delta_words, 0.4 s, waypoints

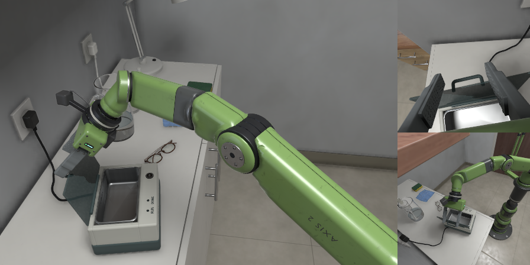R -291 513 561, -68 73 -6, -9 0 100, 66. Camera 725, 0 61 79, 100 0 0

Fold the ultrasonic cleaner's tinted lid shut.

R right 19 down 2 away 3 tipright 4
